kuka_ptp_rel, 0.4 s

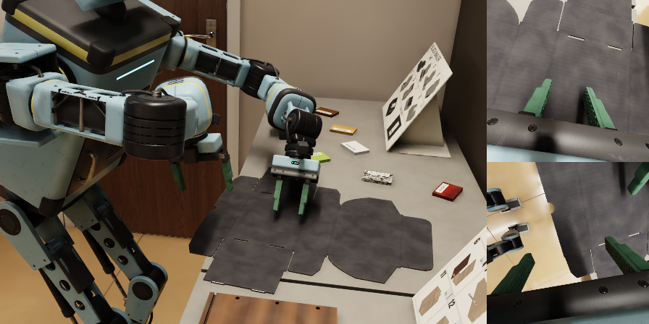R joints 119 20 -102 131 -106 81 22, 340 -35 99, 18 4 -98, 98 2 18, 110. L joints 91 32 -80 91 -88 55 -38, 525 34 37, 2 -61 -79, -100 -4 0, 50. Torso joints 418. Base. Camera 762 -1033 669, -28 86 -43, 95 32 1

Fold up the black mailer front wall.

R: PTP_REL {A1 1.14, A2 -0.65, A3 -0.99, A4 0.10, A5 -2.18, A6 2.05, A7 0.62}
